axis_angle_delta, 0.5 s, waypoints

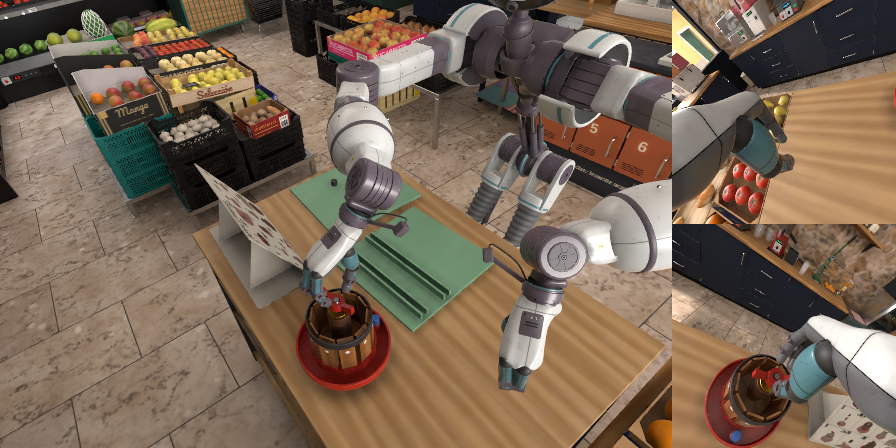R 894 216 1112, 1 0 -100, 99 -13 1, 31, tips 21 32 153, 34 84 155, 8 82 154. L 719 534 1044, 0 0 -100, -83 -55 0, 12, tips 21 -35 153, 23 -81 155, 8 -54 92. Base. Camera 1136 698 1806, -36 -64 -68, -82 56 -10

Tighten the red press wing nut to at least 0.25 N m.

right position: 0.0 0.0 0.8; gripper: 5.2; thumb: 0.0 -0.9 0.0; index: -0.1 1.1 0.0; middle: 0.1 1.1 0.0
left position: 0.1 0.0 0.0; gripper: 1.2; thumb: 0.0 0.0 0.0; index: 0.0 0.0 0.0; middle: 0.0 0.0 0.0
base: 0.0 0.0 0.0
